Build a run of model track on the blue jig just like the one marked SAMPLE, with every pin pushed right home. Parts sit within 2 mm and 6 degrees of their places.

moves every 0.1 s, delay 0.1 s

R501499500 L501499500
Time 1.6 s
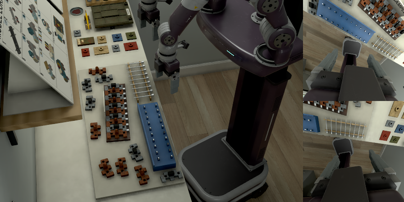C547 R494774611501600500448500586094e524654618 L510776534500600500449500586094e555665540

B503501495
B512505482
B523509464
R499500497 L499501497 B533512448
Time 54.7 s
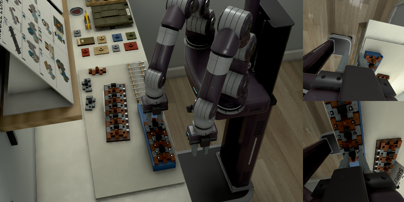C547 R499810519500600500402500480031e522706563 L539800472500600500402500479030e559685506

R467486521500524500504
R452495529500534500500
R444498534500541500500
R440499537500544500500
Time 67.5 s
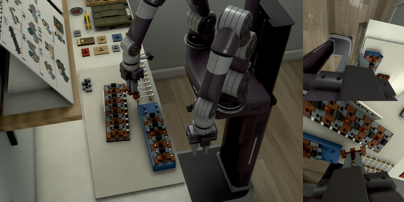C547 R479811560500600500423499564013e512698586 L539800472500600500402500479030e559685506

R535500462499450499500
R530499468499456499500
R522499477499468499500
R514500486500479500500
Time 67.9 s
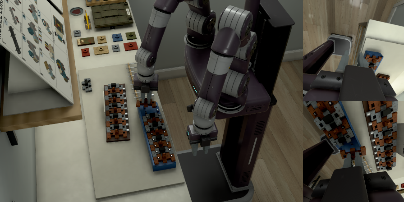C547 R493811545500600501400500498013e519698578 L539800472500600500402500479030e559685506

R507500494500490500500
hold
hold
hold
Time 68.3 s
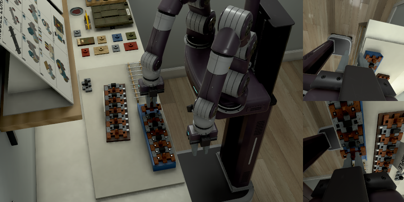C547 R496811541500600501402500479013e521699576 L539800472500600500402500479030e559685506

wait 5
R499500502
hold
hold
hold
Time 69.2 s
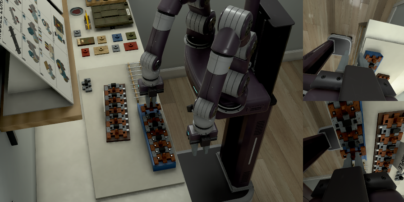C547 R496811541500600500402500479013e521699576 L539800472500600500402500479030e559685506

R500502501
R500507502
R500513502
R500516502
R500514501
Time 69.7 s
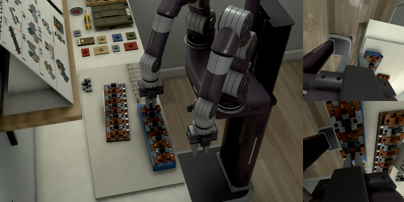C547 R496814541500600501402500479013e520701574 L539800472500600500402500479030e559685506

R501510501
R501511502
R501510501501499499517
hold
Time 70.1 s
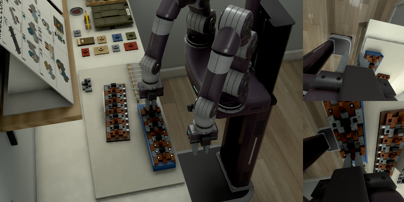C547 R496816541500600499402500480013e519702573 L539800473500600500402500479030e559685506

hold
hold
R501497502
R501490502
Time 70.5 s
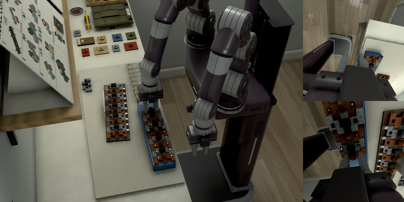C547 R496819541501600501402501479030e518703572 L539800472500600500402500479030e559685506

R500482502
R497472503
R493466506
R481474514
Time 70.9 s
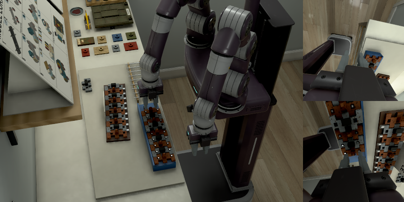C547 R495812541501600500402501479030e520699576 L539800472500600500402500479030e559685506

R466486523500500500504
R452495532
R444499538
R440500541
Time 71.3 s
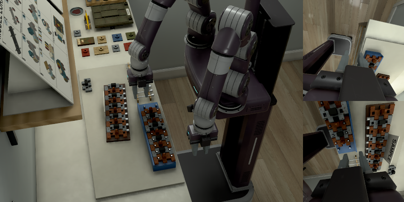C547 R483805549501600500402501479034e516697583 L539800472500600500402500479030e559685506

R439500542
R440500541501501502500
R440500541
R440504542
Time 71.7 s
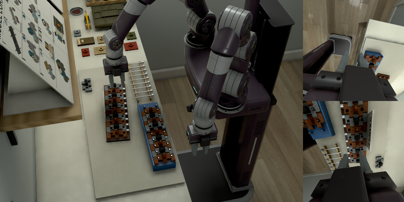C547 R458805565501600499402501479034e503701590 L539800472500600500402500479030e559685506

R440510541
R444524538
R451535534
R466534525
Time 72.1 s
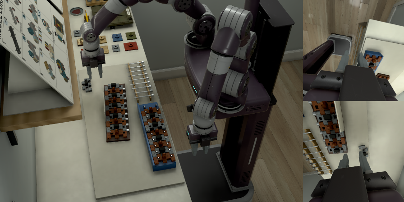C547 R434810580501600500402501479034e488712597 L539800472500600500402500479030e559685506

R481525515
R492512507
R498504502
hold
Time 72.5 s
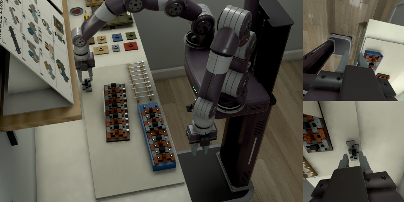C547 R424820587501600500402501479034e479724600 L539800473500600500402500479030e559685506

hold
hold
R500502501
R500505501
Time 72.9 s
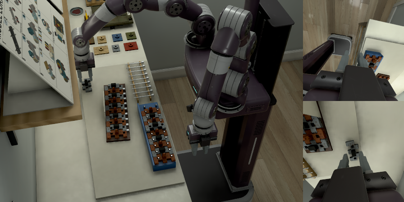C547 R424821587500600500402500479034e479724600 L539800473500600500402500479030e559685506

R501511500
R501515500
R501512500
R500505501500500500466
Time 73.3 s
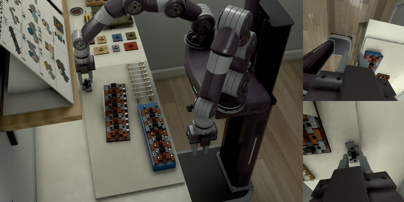C547 R424825587500600500402500479034e478727599 L539800473500600500402500479030e559685506

R501501501
hold
hold
R501498500
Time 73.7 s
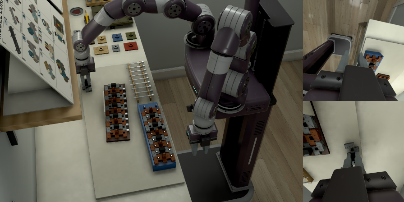C547 R423827587500600500402500479013e478728599 L539800473500600500402500479030e559685506

R501491500
R502481500500501500500
R510465496500505500500
R520453489500512500500
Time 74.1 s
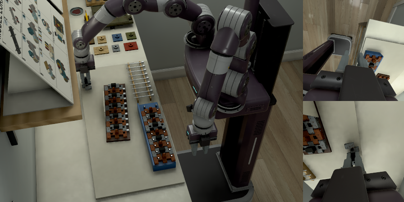C547 R424822587500600500402500481013e479725599 L539800473500600500402500479030e559685506

R536454480500522500500
R550465473499531499500
R560480467499537499500
R563492465499539499500
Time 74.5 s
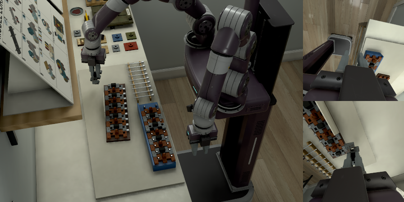C547 R440805578499600500401499515013e491708597 L539800473500600500402500479030e559685506

R564499465499540498500
R564500465499540498500
R565499465499541498500
R565500465498540499500
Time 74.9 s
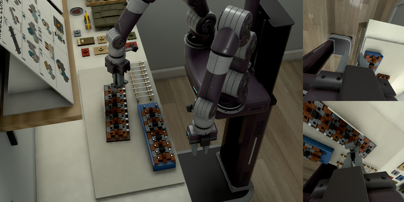C547 R466805564499600501425499566013e506699590 L539800472500600500402500479030e559685506

R562504466498539499500
R556509470499535498500
R543514478499527498500
R528516486499517499500
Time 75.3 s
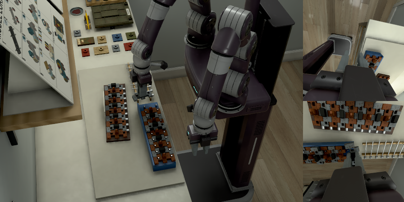C547 R489807551499600501468499595013e519696584 L539800472500600500402500479030e559685506

R514512494499508499500
R505505499499503499500
hold
R500499501
